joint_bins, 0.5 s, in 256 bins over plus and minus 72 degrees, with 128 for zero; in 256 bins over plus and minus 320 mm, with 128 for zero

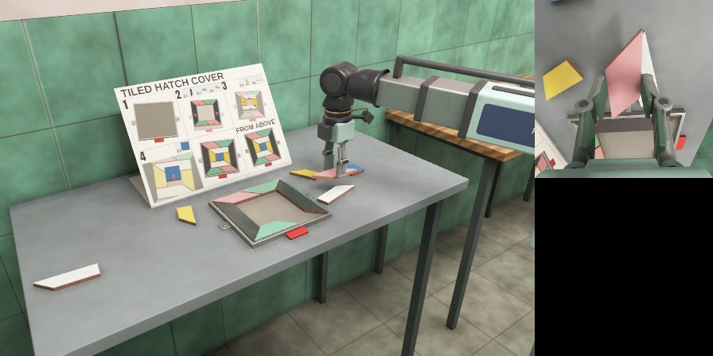R joints 68 94 70 70 0 -94 115, 271 -557 899, -1 0 -100, 6 100 0, 37. Torso joints 595. Base. Camera 930 160 1384, -47 -75 -47, -84 55 -3

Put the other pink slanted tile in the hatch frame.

107 125 130 130 128 131 147 86 128 128 128 128
